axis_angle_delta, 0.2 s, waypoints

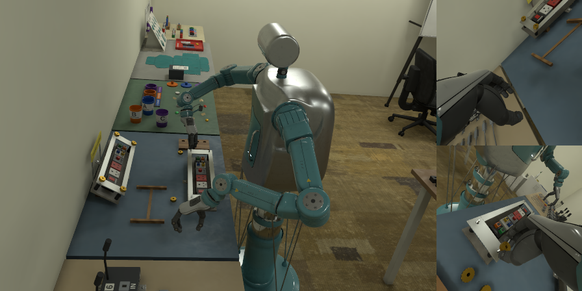R 362 -266 87, 0 1 -100, -25 97 1, 18, tips 16 30 125, 24 63 125, 6 62 125. L 381 359 122, 0 0 -100, -100 0 0, 46, tips 15 -16 124, 21 -77 126, 4 -78 125. Base. Camera 440 1380 1023, -11 -87 -49, -99 7 9

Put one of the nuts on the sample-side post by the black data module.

right position: 0.0 -0.1 -0.2; rotation: 1.00 -0.04 0.02 0.5; gripper: 0.3; thumb: 0.0 1.0 -0.2; index: -0.1 -0.5 -0.1; middle: 0.0 -0.6 -0.2
left position: 0.0 0.0 0.0; gripper: 4.7; thumb: 0.0 0.0 0.0; index: 0.0 0.0 0.0; middle: 0.0 0.0 0.0
